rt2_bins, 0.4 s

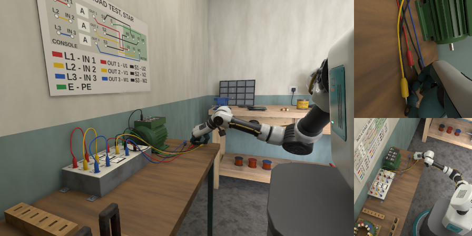R 544 -487 0, 25 -43 -87, 87 50 0, 1, tips 17 33 106, 19 56 106, 7 43 72, -10 40 64, -21 39 58. Base. Camera 176 367 306, 50 -85 -17, -86 -51 -2

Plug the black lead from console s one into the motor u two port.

0 137 133 126 128 128 128 255 128 126 130 128 130 130 128 128 126 128 128 125 129 129 126 128 128 128
